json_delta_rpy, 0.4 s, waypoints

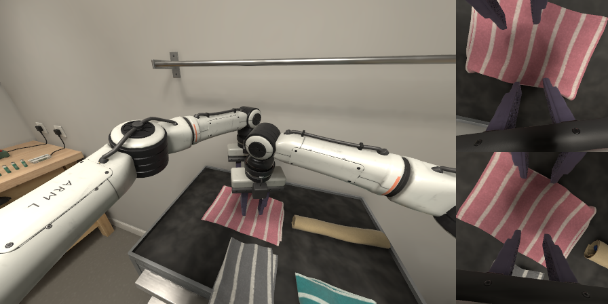R 499 38 1019, 18 4 -98, 30 -95 2, 40. L 608 75 1017, -2 -3 -100, -29 96 -2, 40. Base. Head 15 28. Camera 158 24 1399, 85 23 -47, 26 -97 0

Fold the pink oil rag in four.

{"right": {"position": {"x": -16.5, "y": 29.5, "z": -16.7}, "rotation": {"roll": 0.9, "pitch": 1.0, "yaw": -18.8}}, "left": {"position": {"x": -10.1, "y": -15.6, "z": -15.2}, "rotation": {"roll": 1.3, "pitch": -1.0, "yaw": -18.6}}, "base": {"forward": 0.0, "left": -0.1, "turn_left": 0.0}}
